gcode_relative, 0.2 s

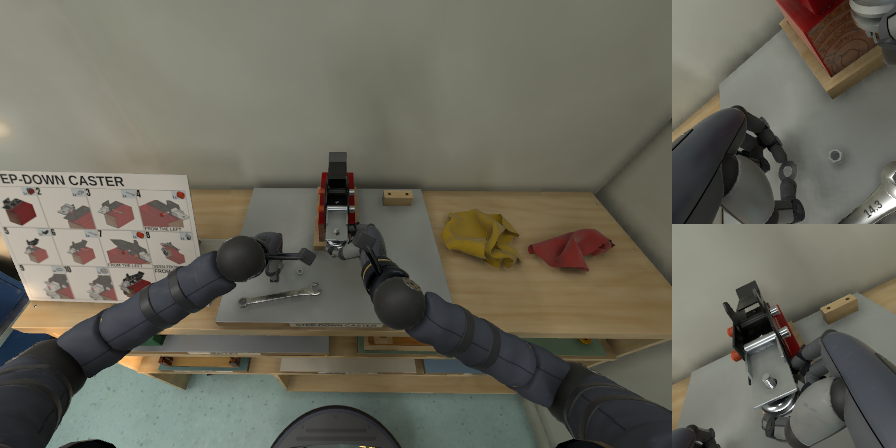R 476 -4 141, 47 71 -53, 83 -55 -1, 25, tips 15 19 124, 15 72 125, 6 45 63, -10 42 56, -22 42 51. L 470 138 43, 0 0 -100, -100 -2 0, 11, tips 17 -26 107, 19 -58 108, 7 -44 68, -10 -40 61, -21 -39 55. Base. Head 0 50. Camera 127 0 607, 64 0 -77, 0 -100 0

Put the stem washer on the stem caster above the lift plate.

T1 G91 G1 X0.0 Y0.0 Z0.0 A0.0 B0.0 C0.0 S9.4
T2 G91 G1 X0.2 Y-9.9 Z38.3 A-0.1 B-0.2 C8.8 S8.2
T2 M100 (thumb) -0.5 1.8 0.3
T2 M100 (index) -0.9 -1.0 1.1
T2 M100 (middle) 0.0 -0.1 -1.9
T2 M100 (little) 0.0 -1.0 -1.1
